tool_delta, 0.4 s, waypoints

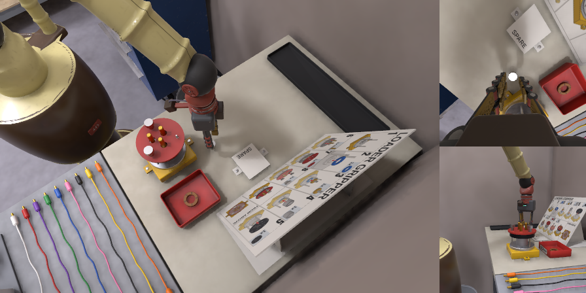R -67 711 353, 1 100 0, -2 0 -100, 30. Base. Camera 784, -5 91 41, 100 5 0

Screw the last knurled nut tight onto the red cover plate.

R500501541500500501500 B500500500
